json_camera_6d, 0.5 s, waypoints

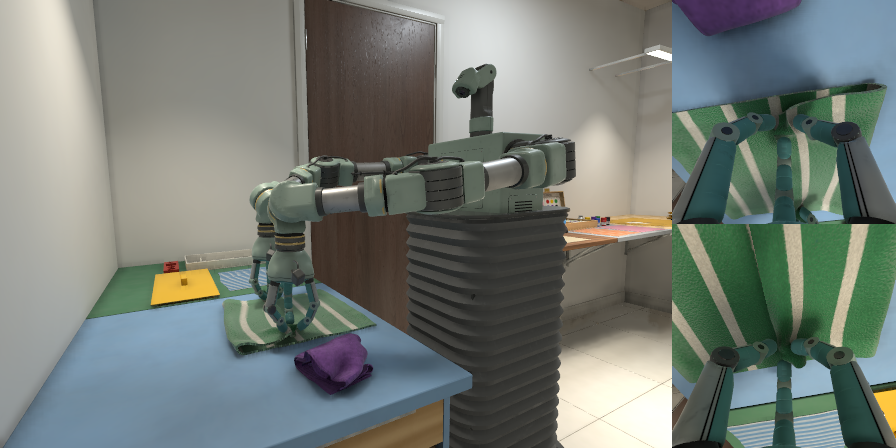R -169 179 885, 0 99 10, -96 -3 30, 20, tips 0 -18 147, 16 9 146, -15 9 146. L -90 198 690, 1 99 11, -69 8 -71, 24, tips 0 21 146, 17 -10 146, -17 -10 146. Base. Camera 1104, -2 -99 -11
{"right": {"position": [-0.169, 0.179, 0.885], "rotation": [-0.296, 0.097, -0.950, -0.955, -0.026, 0.295], "gripper": 0.020, "thumb": [0.000, -0.018, 0.147], "index": [0.016, 0.009, 0.146], "middle": [-0.015, 0.009, 0.146]}, "left": {"position": [-0.090, 0.198, 0.690], "rotation": [0.719, 0.069, -0.691, -0.695, 0.080, -0.715], "gripper": 0.024, "thumb": [0.000, 0.021, 0.146], "index": [0.017, -0.010, 0.146], "middle": [-0.017, -0.010, 0.146]}, "base": [0.000, 0.000, 0.000]}

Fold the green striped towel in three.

{"right": {"position": [-0.042, 0.116, 0.944], "rotation": [-0.755, 0.090, -0.650, -0.656, -0.067, 0.752], "gripper": 0.044, "thumb": [0.000, -0.030, 0.147], "index": [0.026, 0.015, 0.146], "middle": [-0.026, 0.015, 0.146]}, "left": {"position": [0.055, 0.136, 0.741], "rotation": [0.657, 0.074, -0.750, -0.753, 0.092, -0.651], "gripper": 0.043, "thumb": [0.000, 0.030, 0.147], "index": [0.026, -0.015, 0.146], "middle": [-0.026, -0.015, 0.147]}, "base": [0.000, 0.000, 0.000]}
